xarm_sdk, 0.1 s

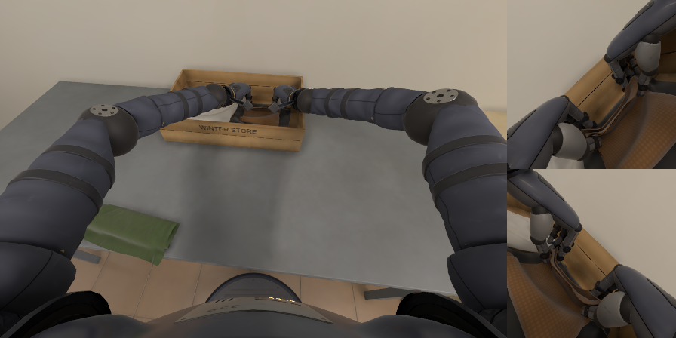R 776 -89 46, 35 14 -92, 86 33 38, 0, tips 15 38 125, 20 54 127, 4 53 127, -13 47 122, -27 49 109. L 788 25 47, 34 -18 -92, -82 43 -38, 0, tips 16 -38 125, 21 -53 126, 3 -52 126, -12 -47 121, -28 -49 109. Base. Head 0 55. Camera 122 0 552, 57 0 -82, 0 -100 0
right.set_servo_cartesian([776.2, -88.6, 46.5, 157.7, -0.2, 111.2])
right.set_gripper_position(3)
right.move_thumb(15.4, 38.3, 125.5)
right.move_index(19.9, 54.4, 126.7)
right.move_middle(4.1, 52.8, 127.0)
right.move_ring(-12.7, 47.0, 121.8)
right.move_little(-27.3, 49.2, 109.4)
left.set_servo_cartesian([788.1, 25.3, 47.2, -157.6, 0.0, -118.0])
left.set_gripper_position(2)
left.move_thumb(16.1, -37.5, 125.2)
left.move_index(21.3, -53.4, 126.5)
left.move_middle(3.3, -52.0, 125.9)
left.move_ring(-12.1, -46.8, 121.1)
left.move_little(-27.6, -49.2, 109.4)
base.move(0.0, 0.0, 0.0)
head.move(0.1, 55.0)

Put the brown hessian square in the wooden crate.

right.set_servo_cartesian([777.5, -89.7, 46.3, 157.2, 0.0, 111.2])
right.set_gripper_position(1)
right.move_thumb(15.4, 40.3, 123.5)
right.move_index(20.9, 55.4, 125.7)
right.move_middle(4.1, 56.7, 125.0)
right.move_ring(-12.7, 54.0, 120.8)
right.move_little(-28.3, 57.2, 109.4)
left.set_servo_cartesian([790.5, 26.2, 48.0, -156.9, -0.2, -118.0])
left.set_gripper_position(0)
left.move_thumb(15.1, -39.5, 123.2)
left.move_index(21.3, -55.4, 125.5)
left.move_middle(4.3, -57.0, 124.9)
left.move_ring(-13.1, -57.8, 122.1)
left.move_little(-28.6, -58.2, 109.4)
head.move(0.1, 55.1)
